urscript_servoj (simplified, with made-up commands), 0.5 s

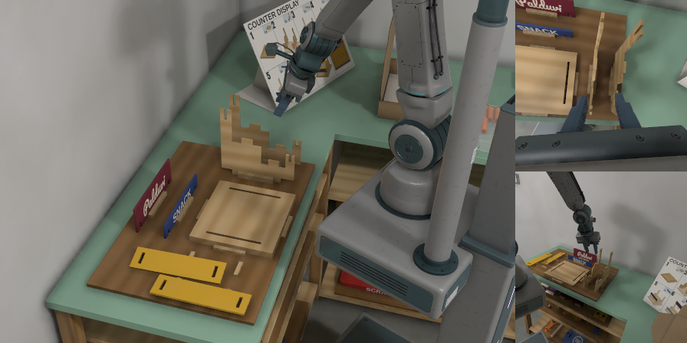R joints 1 8 -9 138 41 15 -82, 464 -35 253, 41 8 -91, 53 -83 16, 40. Torso joints 562. Base. Camera -426 1151 1170, 50 -62 -61, -77 -63 1
servoj([0.0234, 0.1345, -0.1523, 2.4065, 0.7140, 0.2594, -1.4299])
rq_move(163)
set_torso([0.562])
set_base([0.000, 0.000, 0.0000])

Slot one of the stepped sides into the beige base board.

servoj([0.3098, 0.2878, 0.1298, 2.4369, 1.8662, 0.2828, -2.4343])
